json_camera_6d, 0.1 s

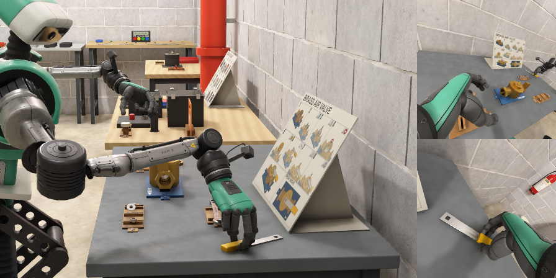R 67 219 1484, 0 98 21, 57 17 -80, 17, tips 15 29 124, 24 61 125, 6 61 125, -10 40 58, -22 41 53. L -222 -84 2158, 0 75 -67, -100 -1 -1, 67, tips 15 -6 124, 23 -87 125, 6 -88 125, -10 -41 66, -21 -39 59. Base. Camera 534, 0 -98 -20
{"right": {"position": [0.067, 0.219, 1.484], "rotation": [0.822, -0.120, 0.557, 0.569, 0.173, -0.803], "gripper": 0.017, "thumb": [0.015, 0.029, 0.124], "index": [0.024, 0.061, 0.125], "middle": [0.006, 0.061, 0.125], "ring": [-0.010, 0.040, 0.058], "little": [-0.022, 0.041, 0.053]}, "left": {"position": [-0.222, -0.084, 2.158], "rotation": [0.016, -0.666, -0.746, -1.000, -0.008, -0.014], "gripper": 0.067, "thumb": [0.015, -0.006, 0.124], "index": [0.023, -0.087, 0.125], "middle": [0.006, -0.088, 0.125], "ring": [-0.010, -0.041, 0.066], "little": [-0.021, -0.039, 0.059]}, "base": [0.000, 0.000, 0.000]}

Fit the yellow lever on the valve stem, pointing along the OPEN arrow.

{"right": {"position": [0.063, 0.196, 1.487], "rotation": [0.804, -0.126, 0.582, 0.595, 0.169, -0.786], "gripper": 0.003, "thumb": [0.018, 0.059, 0.112], "index": [0.021, 0.045, 0.119], "middle": [0.005, 0.046, 0.118], "ring": [-0.010, 0.041, 0.057], "little": [-0.021, 0.041, 0.052]}, "left": {"position": [-0.222, -0.084, 2.158], "rotation": [0.016, -0.666, -0.746, -1.000, -0.008, -0.013], "gripper": 0.067, "thumb": [0.015, -0.006, 0.125], "index": [0.023, -0.088, 0.125], "middle": [0.006, -0.088, 0.125], "ring": [-0.010, -0.041, 0.065], "little": [-0.021, -0.039, 0.059]}, "base": [0.000, 0.000, 0.000]}
